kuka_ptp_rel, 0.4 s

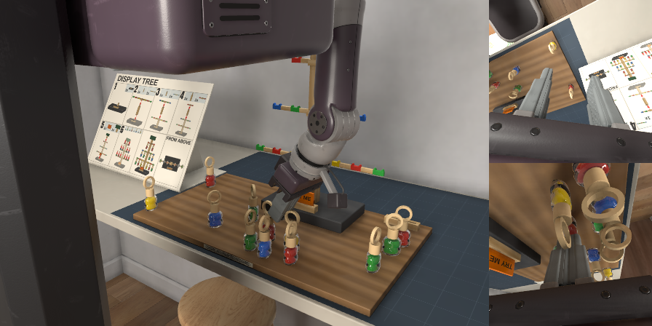R joints -16 58 66 62 -59 -33 -9, 319 -4 82, 7 49 -87, -99 13 0, 4. L joints 41 17 28 119 -1 15 -75, 274 385 341, 0 0 -100, 56 83 0, 46. Torso joints 977. Base. Camera -295 -415 432, 74 59 -32, 62 -78 -1

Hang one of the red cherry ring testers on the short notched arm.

R: PTP_REL {A1 -1.45, A2 -17.03, A3 10.12, A4 7.11, A5 12.61, A6 -1.04, A7 0.79}
R: GRIP(0.3)
L: PTP_REL {A1 0.00, A2 -0.26, A3 1.55, A4 -0.91, A5 -0.04, A6 -0.40, A7 0.04}
SET_torso({t1 3.7})
